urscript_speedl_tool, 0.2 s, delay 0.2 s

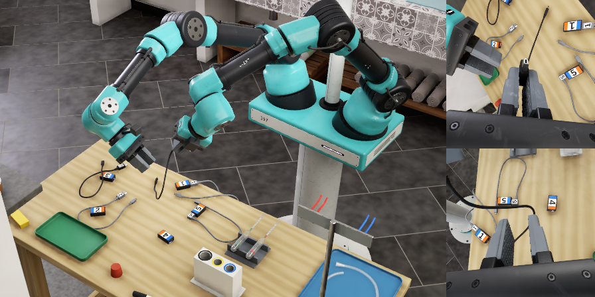R -216 1166 1434, 69 65 -31, -44 4 -90, 22. L -120 1111 1449, -55 79 29, 83 54 9, 9. Camera 1362, 0 61 79, 100 0 0

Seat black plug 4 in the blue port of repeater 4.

speedl(in_tool([-0.053, 0.100, 0.247, -0.37, -0.29, 0.29]), a=5) # right
rq_move(117) # right
speedl(in_tool([0.009, 0.091, -0.034, 0.00, 0.15, -0.98]), a=5) # left
rq_move(255) # left
